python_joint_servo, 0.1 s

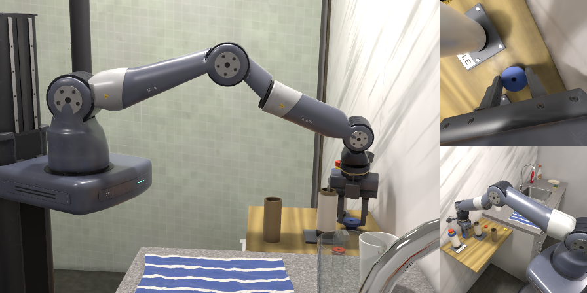R joints -24 81 31 10 66 100, 652 309 28, -3 16 -99, 98 18 0, 42. Torso joints 515. Base. Camera 942 -937 476, -46 86 -21, 88 47 1
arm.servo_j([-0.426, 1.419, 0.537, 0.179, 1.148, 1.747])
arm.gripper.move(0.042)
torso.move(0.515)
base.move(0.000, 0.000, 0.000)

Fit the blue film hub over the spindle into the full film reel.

arm.servo_j([-0.424, 1.399, 0.552, 0.179, 1.153, 1.746])
arm.gripper.move(0.028)
